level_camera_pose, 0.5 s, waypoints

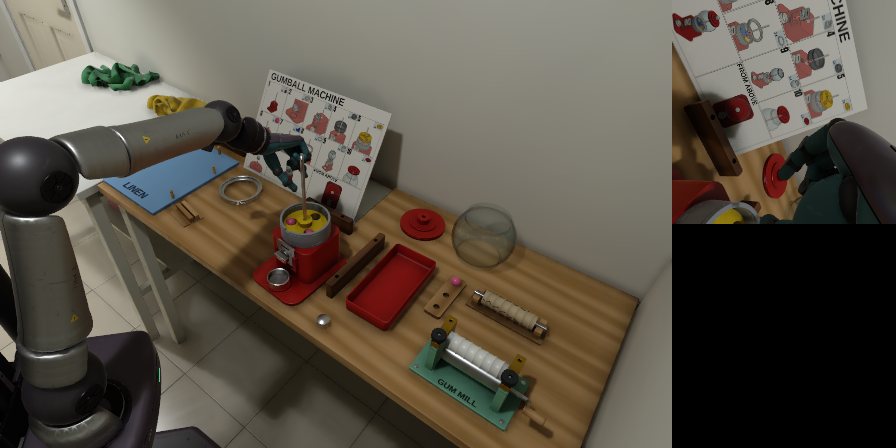R -84 616 833, 46 87 -18, 40 -2 91, 20, tips 15 22 124, 15 72 126, 7 43 74, -10 40 66, -22 40 59. Base. Camera 823, 0 67 74, 100 0 0
R479654458546587482540498591020t500500500i500500500m500500500r500500500l500500500 B500500500

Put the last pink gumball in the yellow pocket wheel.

R516653459530593480570493571021r500500499l501499500
